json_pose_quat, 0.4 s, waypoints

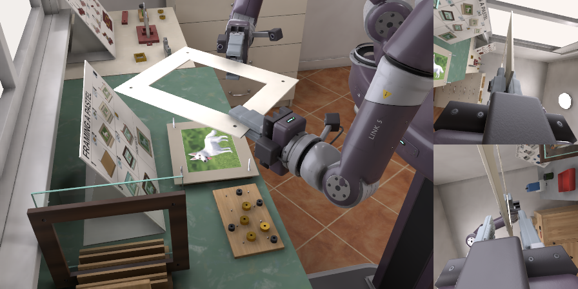R 441 -130 380, 34 94 1, 1 1 -100, 44. L 480 63 379, 51 -86 0, 0 0 100, 7. Base. Camera 650 644 792, -17 -77 -62, -98 21 1
{"right": {"position": [0.441, -0.130, 0.380], "rotation": [0.700, -0.693, 0.117, -0.124], "gripper": 0.044}, "left": {"position": [0.480, 0.063, 0.379], "rotation": [0.681, 0.682, 0.187, 0.190], "gripper": 0.007}, "base": [0.000, 0.000, 0.000]}

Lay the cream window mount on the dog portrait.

{"right": {"position": [0.448, -0.110, 0.380], "rotation": [0.700, -0.693, 0.118, -0.124]}, "left": {"position": [0.481, 0.063, 0.380], "rotation": [0.682, 0.681, 0.187, 0.190], "gripper": 0.000}}
